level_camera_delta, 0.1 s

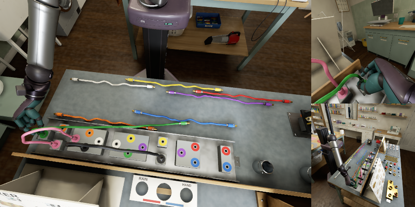R -472 563 135, 24 72 -65, -94 1 -34, 7, tips 15 31 125, 15 63 126, 6 44 74, -10 40 66, -21 39 59. Base. Camera 1506, 1 91 42, 100 -1 0

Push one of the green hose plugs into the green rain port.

R503499501500500500493t500506500i501494500m500500501r500500500l500500501 B500500500
